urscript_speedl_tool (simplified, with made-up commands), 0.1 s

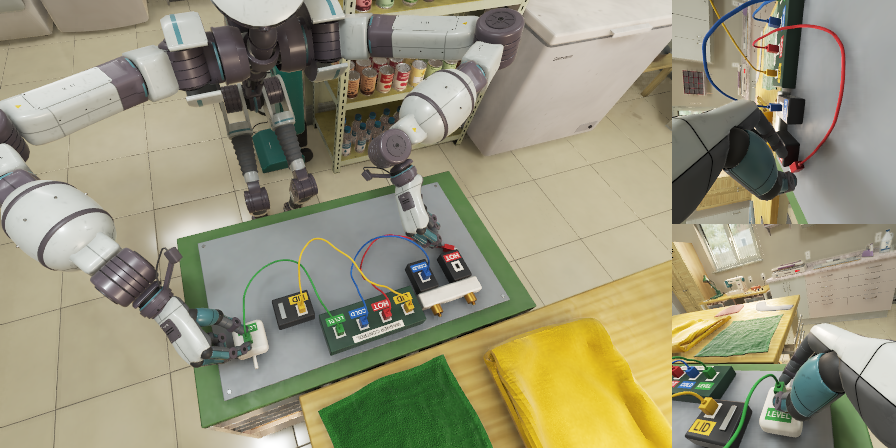R -156 766 194, 68 71 15, 26 -5 -96, 4, tips 22 40 153, 24 75 155, 9 55 82. L 296 777 468, 73 68 -5, 7 0 100, 13, tips 22 -34 154, 23 -82 155, 9 -54 93. Base. Camera 840, 4 85 53, 100 -5 0

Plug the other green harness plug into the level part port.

right: speedl(in_tool([-0.013, 0.007, 0.006, 0.00, 0.00, 0.00]), a=5)
right: rq_move(255)
right: set_thumb([0.000, 0.000, 0.000])
right: set_index([0.000, 0.000, 0.000])
right: set_middle([0.000, 0.000, 0.000])
left: speedl(in_tool([-0.034, -0.008, 0.037, 0.53, 0.01, 0.49]), a=5)
left: rq_move(227)
left: set_thumb([0.000, 0.000, 0.000])
left: set_index([0.000, 0.000, 0.000])
left: set_middle([0.000, 0.000, 0.000])
set_base([0.000, 0.000, 0.00])
